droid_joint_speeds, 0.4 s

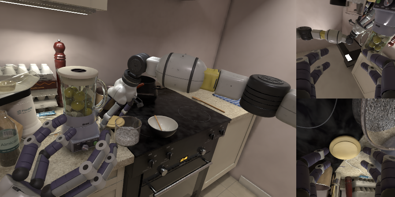R joints 94 0 -93 37 92 -67 -83, 1043 14 36, 35 22 -91, -52 86 1, 127, tips 29 -75 234, 29 77 234, -29 74 235, -29 -74 235. L joints 20 56 -34 117 24 26 -46, 686 228 201, 49 -75 45, 86 50 -9, 126, tips 30 75 235, 29 -76 234, -29 -76 234, -29 75 234. Torso joints 589. Camera 278 328 491, 76 -53 -37, -53 -84 13

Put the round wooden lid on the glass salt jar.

[0.00, 0.00, 0.00, 0.01, 0.00, 0.01, 0.01, 0.43, 0.002, -0.023, 0.000, 0.000, 0.007, 0.002, 0.000, -0.007, 0.000, 0.000, 0.011, 0.000, 0.00, 0.00, 0.00, 0.00, 0.00, 0.00, 0.00, 0.38, 0.000, 0.000, 0.000, 0.000, 0.000, 0.000, 0.000, 0.000, 0.000, 0.000, 0.000, 0.000, 0.000]
